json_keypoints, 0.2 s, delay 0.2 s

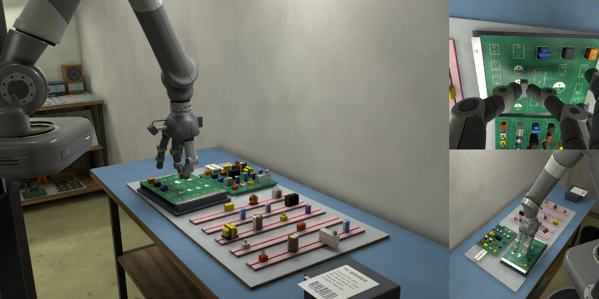R 382 241 904, -3 4 -100, -59 80 5, 5, tips 0 -15 175, 30 96 176, 0 13 178, -30 95 176. Base. Camera 580 -985 1301, -6 96 -27, 100 5 -3
{"arm": {"points": [384.8, 235.4, 1023.4, 389.1, 230.8, 903.0, 374.5, 250.6, 904.2], "thumb": [0.0, -15.2, 174.9], "index": [30.3, 95.5, 175.8], "middle": [0.0, 12.7, 177.5], "ring": [-30.3, 94.8, 176.0]}, "base": [0.0, 0.0, 0.000]}

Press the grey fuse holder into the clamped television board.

{"arm": {"points": [321.3, 302.3, 1020.1, 323.0, 300.2, 899.7, 311.0, 316.1, 901.0], "thumb": [0.0, 6.6, 164.2], "index": [30.3, 95.1, 175.9], "middle": [0.0, -22.3, 157.6], "ring": [-30.3, 94.7, 176.1]}, "base": [-0.1, 0.0, 0.000]}
